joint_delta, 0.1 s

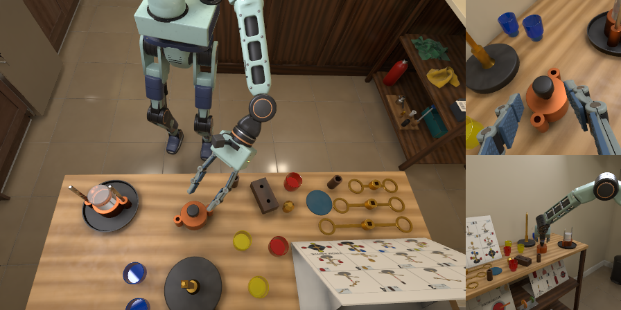R joints -54 60 -22 74 135 -42 107, 675 287 109, 66 -39 -64, -50 -87 1, 60. Torso joints 421. Camera 900 365 774, -48 -3 -88, -18 98 7

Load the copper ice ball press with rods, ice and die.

R524529501475495517499500
